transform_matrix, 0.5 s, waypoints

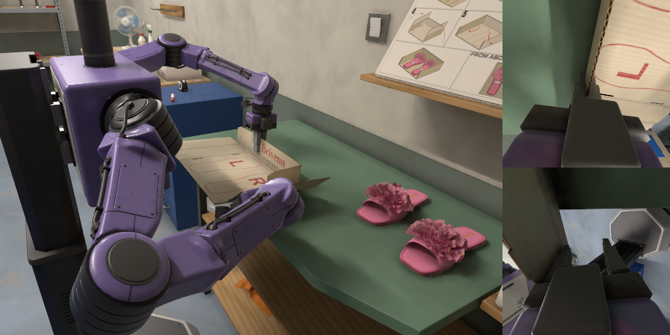R 273 -217 854, 5 77 -64, -3 -64 -77, 60. L 529 121 859, -7 0 -100, -100 5 7, 7. Base. Camera -76 -839 1335, 46 77 -44, 86 -51 2
right matrix: 0.999 -0.029 0.046 0.273 -0.054 -0.637 0.769 -0.217 0.007 -0.770 -0.638 0.854; gripper: 0.060
left matrix: -0.048 -0.997 -0.068 0.529 -0.999 0.048 0.002 0.121 0.001 0.068 -0.998 0.859; gripper: 0.007
base: 0.000 0.000 0.000

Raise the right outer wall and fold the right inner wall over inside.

right matrix: 0.999 -0.024 0.022 0.372 -0.031 -0.467 0.884 -0.152 -0.010 -0.884 -0.468 0.927
left matrix: -0.048 -0.997 -0.061 0.530 -0.999 0.048 0.002 0.121 0.001 0.061 -0.998 0.853; gripper: 0.000
